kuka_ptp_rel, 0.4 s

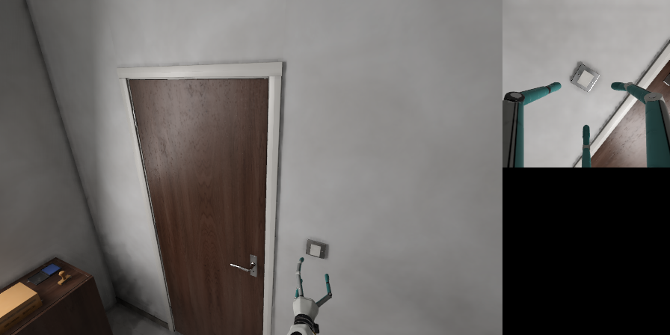R joints 104 26 -123 103 0 -79 27, 802 -62 1260, 99 -10 0, 10 99 -3, 115, tips 0 -64 200, 55 32 200, -55 32 200. Torso joints 417. Base. Camera 78 14 1982, 91 21 -36, 22 -98 0

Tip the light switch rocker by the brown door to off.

PTP_REL {A1 -0.05, A2 0.00, A3 0.05, A4 -0.03, A5 -0.02, A6 0.01, A7 -0.04}
GRIP(166.6)
SET_thumb({thumb_x 0.0, thumb_y -22.6, thumb_z -0.6})
SET_index({index_x 19.5, index_y 10.9, index_z -0.5})
SET_middle({middle_x -19.4, middle_y 11.4, middle_z -0.5})
SET_base({forward -0.3, left 0.1, turn_left 0.00})
